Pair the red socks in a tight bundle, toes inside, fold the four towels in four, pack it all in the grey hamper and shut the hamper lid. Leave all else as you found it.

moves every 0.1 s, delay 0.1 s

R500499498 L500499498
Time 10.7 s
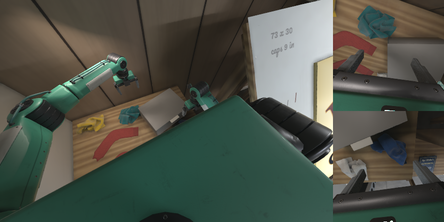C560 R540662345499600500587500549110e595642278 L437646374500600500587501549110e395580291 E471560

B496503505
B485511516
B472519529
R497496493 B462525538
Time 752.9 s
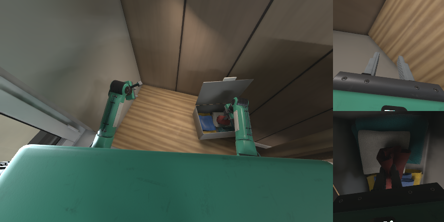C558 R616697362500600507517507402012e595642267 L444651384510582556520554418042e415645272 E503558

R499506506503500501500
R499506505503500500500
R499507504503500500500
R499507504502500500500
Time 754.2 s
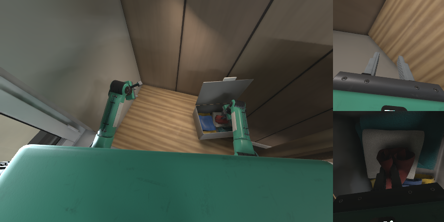C558 R616704367499599514517514402013e593642268 L444651384510582556520554418042e415645272 E503558

R499501505505500500500
R499500504505500501513
R499499503505500501500
R500499501505500500506
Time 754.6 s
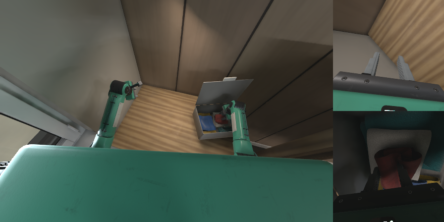C558 R615704369498598520517521404040e593643268 L444651384510582556520554418042e415645272 E503558

R499498500505500500500
R499495499
R499489498502500500500
R500483497502500500500
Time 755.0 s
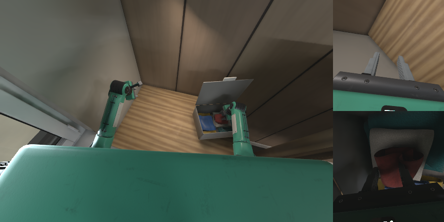C558 R615703370498597526517526405046e592644265 L444651384510582556520554418042e415645272 E503558

R500479495502500500500
R500476494502500500503
R500472494502500501503
R499468494503500501500e506500492
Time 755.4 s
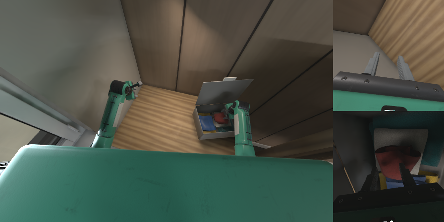C558 R615694368498596529517529406049e593645262 L444651384510582556520554418042e415645272 E503558

R498466494504500500500e506500491
R497465495506500500500
R496463497507500501500
R496464498507500501500
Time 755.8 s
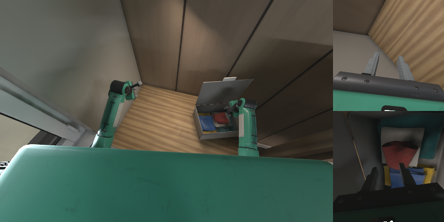C558 R615681366497594535517535408049e595645257 L444651384510582556520554418042e415645272 E503558

R497476499505500501500
R498491499
hold
hold
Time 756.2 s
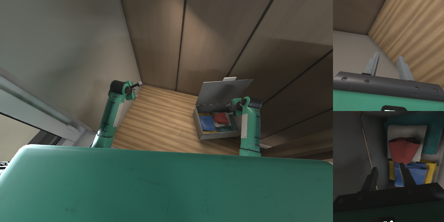C558 R614673366496591540516540410049e595645255 L444652384510582556520554418042e415645273 E503558

R496479501502501500500
R493458503503502501500
R490448505504502501500
R489450506504501501500
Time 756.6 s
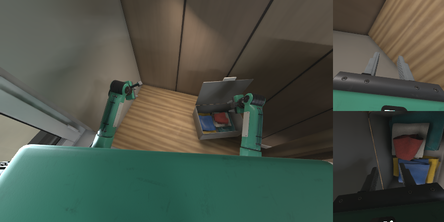C558 R612662367496590543514543411049e595645257 L444651384510582556520554418042e415645273 E503558

R489450508503501501500
R490449509502502501500
R490448512502502501500e504488532
R489449514501502501500e504485536
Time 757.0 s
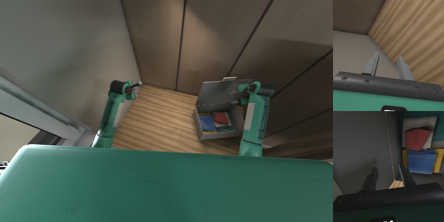C558 R608642370496588547512547412049e595643265 L444652384510582556520554418042e415645272 E503558

R489454517501502501500e502484537
R489461518
R491470520
R492476522
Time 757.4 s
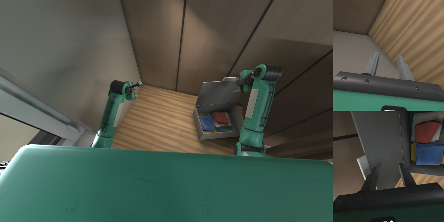C558 R603624378496588548509548413049e596637279 L444652384510582556520554418042e415645272 E503558

R493483525
R494487525
R496492516
R498496505
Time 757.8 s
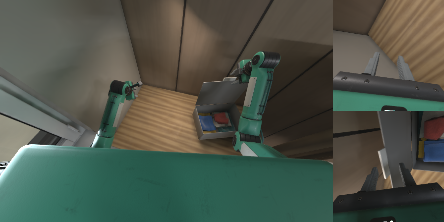C558 R601618388496588548509548413049e594631290 L444652384510582556520554418042e415645272 E503558

hold
R500499498
hold
hold
